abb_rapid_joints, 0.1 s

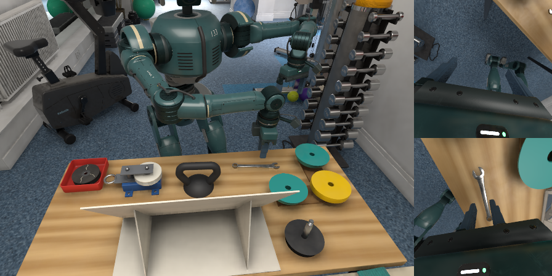R joints 80 2 -85 74 -101 91 10, 471 58 75, 1 0 -100, 88 -48 1, 30. L joints 100 78 -92 132 -84 94 -126, 325 298 163, 1 0 -100, 0 -100 0, 110. Torso joints 378. Base. Camera 935 -423 655, -68 38 -63, 49 87 0
T_ROB_R: MoveAbsJ [80.0,2.0,-85.4,74.2,-101.2,91.3,10.2], vmax, fine, tool0;
T_ROB_R: g_MoveTo 30.0;
T_ROB_L: MoveAbsJ [99.5,78.4,-91.6,132.3,-83.9,94.1,-126.0], vmax, fine, tool0;
T_ROB_L: g_MoveTo 110.0;
Set_torso [377.5];
Set_base [0.0,0.0,0.0];

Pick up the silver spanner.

T_ROB_R: MoveAbsJ [77.9,1.8,-87.0,73.3,-102.7,89.1,9.7], vmax, fine, tool0;
T_ROB_L: MoveAbsJ [99.5,78.5,-91.6,132.3,-83.9,94.0,-126.0], vmax, fine, tool0;
Set_base [-0.1,0.1,0.0];
